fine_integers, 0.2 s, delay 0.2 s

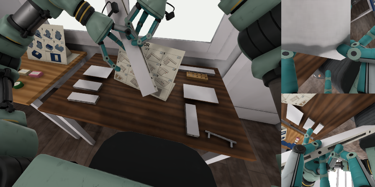R 475 129 378, -19 46 -87, -96 -25 7, 33, tips 0 -28 149, -2 25 143, -19 -8 143. L 464 158 333, 15 -67 -73, -6 -74 67, 121, tips 0 64 149, 61 -36 147, -61 -35 147. Base. Head 13 48. Camera 103 20 530, 65 15 -75, 23 -97 0
47543,12933,37815,-22084,17341,6497,3319,0,-2807,14911,-233,2484,14263,-1903,-830,14350,46439,15753,33322,23951,38,2094,12110,0,6375,14869,6134,-3559,14688,-6147,-3549,14685,0,0,0,2308,8377

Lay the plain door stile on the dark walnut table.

47187,12669,37310,-20972,19700,7607,1332,0,293,13422,-1342,-298,12821,988,-1251,12657,46257,15831,33194,24046,-182,1512,12371,0,6733,14780,6157,-3623,14670,-6196,-3564,14675,7,9,2,2308,8377
